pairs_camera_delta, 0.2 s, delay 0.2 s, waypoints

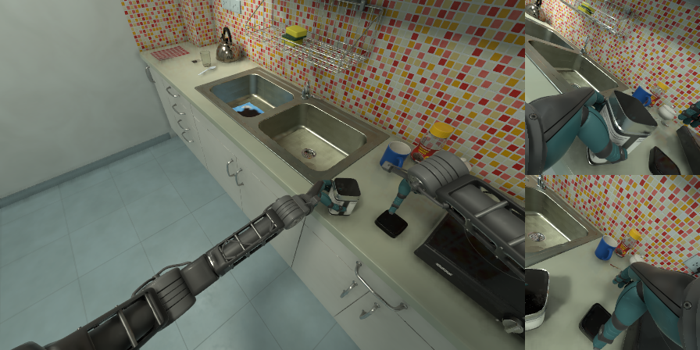R 399 65 626, 0 67 74, 68 -54 50, 96, tips 15 -11 123, 21 105 125, 4 104 126, -13 105 122. L 257 76 718, 91 31 29, -4 74 -67, 69, tips 15 -5 124, 21 -89 125, 4 -89 125, -12 -89 121. Camera 639, 0 -67 -75

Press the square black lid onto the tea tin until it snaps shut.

R: position x=+14 y=+29 z=+25 rotation rx=+0.0 ry=+4.6 rz=+4.7 thumb thumb_x=+0 thumb_y=+0 thumb_z=+0 index index_x=+0 index_y=+0 index_z=+0 middle middle_x=+0 middle_y=+0 middle_z=+0 ring ring_x=+0 ring_y=-1 ring_z=+0 | L: position x=+0 y=+0 z=+0 rotation rx=-0.1 ry=-0.3 rz=-0.4 grip=-14 thumb thumb_x=+0 thumb_y=-18 thumb_z=-1 index index_x=+0 index_y=+9 index_z=+0 middle middle_x=+0 middle_y=+4 middle_z=-1 ring ring_x=+0 ring_y=+2 ring_z=+0
